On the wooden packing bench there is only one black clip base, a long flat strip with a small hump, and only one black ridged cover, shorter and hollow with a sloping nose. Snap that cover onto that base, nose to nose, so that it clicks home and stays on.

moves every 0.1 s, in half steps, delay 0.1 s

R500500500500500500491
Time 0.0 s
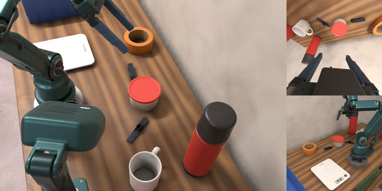C554 R499621378566574488512506599080

R502506504509502500500
R503516510521504501484
R504532518538510505500
R506546526555514511491
R506556530564518517500
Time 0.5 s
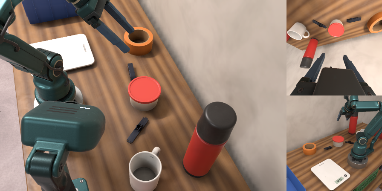C554 R500624379565576495514495599053

R505560533568522524491
R505562533566524530500
R505562533564528535500
R506568535562534543500
R508576538561540555500
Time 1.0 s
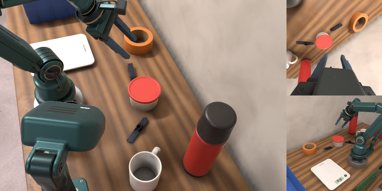C554 R500636385551584520533460585043

R508590543555548566500
R506598548546554575500
R504608549534562581500
R502614553517566583500
R500614549503568577500
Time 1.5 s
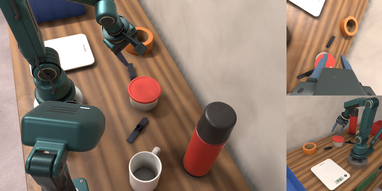C554 R501654393520591536576462553043

R499608547491564567500
R498592541485552550500
R498570532486536534500
R497548521491522518500
R499528512
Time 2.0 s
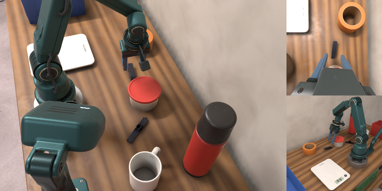C554 R501672401496596528597498523043

R501516506
hold
hold
hold
R500502500
R499514503
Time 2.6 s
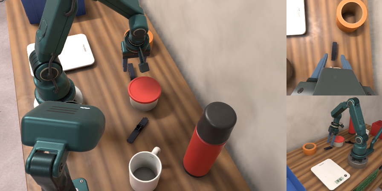C554 R502675403495596527598500519043

R498530505
R496546511
R497554513
R496548511
R497536508500500500496
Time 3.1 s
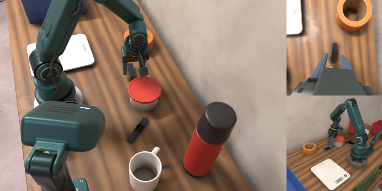C554 R501681404495596527598500519043

hold
R499510503500500500460
R501504502500500500460
hold
hold
R500500500
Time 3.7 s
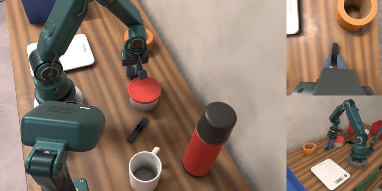C554 R501685405495596527598500519018

R496482502
R492458502500504500500
R489422496500520500500
R489394487501542497500
R495390476501568497500
R500402469502590495500
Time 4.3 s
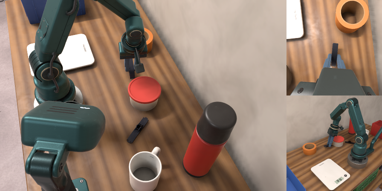C554 R500675405498596528599499512018

R506424463502600495500
R509440460501604493500
R513454458499600494500
R514462457499598494500
R516468456499596494500
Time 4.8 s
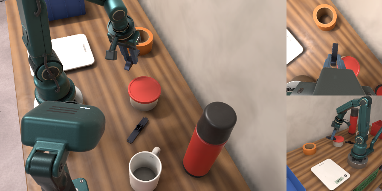C554 R501660398518596523588495453018

R516474456497594495500
R516478452496598493500
R516482447495602494500
R515484441493612495500
R517488436492620497500
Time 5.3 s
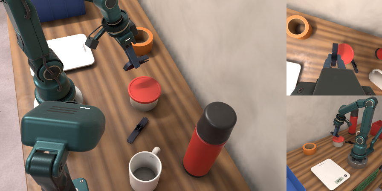C554 R503655389531595505543491410018

R516492429490628498500
R516496425488634499500
R513502424489636501500
R511506423490636503500
R509514424492636506500
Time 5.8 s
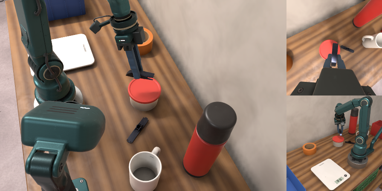C554 R506654376523594476464485408018

R507520425493634508500
R505528426494634510500
R504534427496634511500
R503546429499634512500
R503556434501632511500
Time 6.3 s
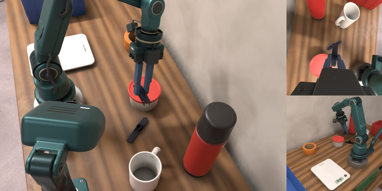C554 R508658362489593466407478470018

R503566438503622510500
R503570447504608507500
R503566461503578505500
R502556472501548502500
R503540483500524500500
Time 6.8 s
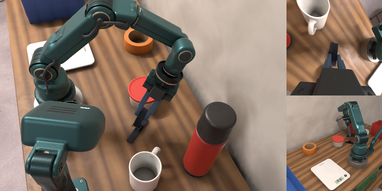C554 R508669351463592488414471543018

R500524491
R500512496
hold
hold
hold
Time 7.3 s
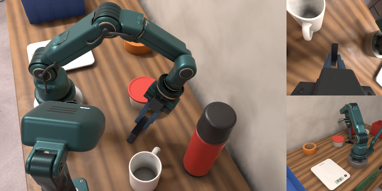C554 R508675348462592492419471552018

R498510501
R498518501
R496528502
R496528504
R494524505
R492516506
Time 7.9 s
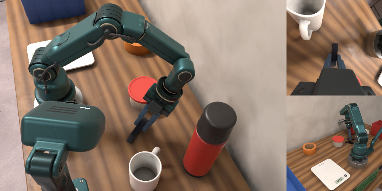C554 R508678349462592492419471552018

R491510504
R491506504499500498500
R495506503493500490500
R496508502485500479500
R500510500479500468500
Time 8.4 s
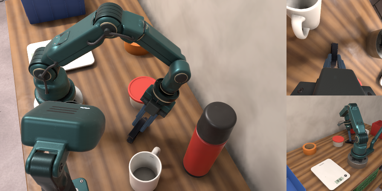C554 R506680350463592491419472552018

R500512500477500462500
R500512500479500468500
R501514502486500476500
R501514502
R500514500496500493500
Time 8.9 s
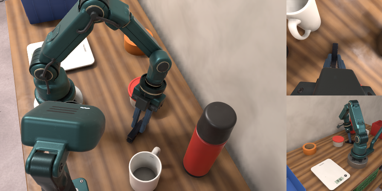C554 R506682349482596478416496554018

R500518500
R500520500
hold
R500516500
R500508500502500499500
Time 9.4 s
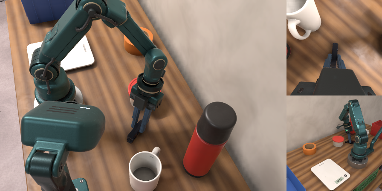C554 R506683349485596476416500554018

R500500500
R500490500
R500482500
R498480501
hold
R500494500
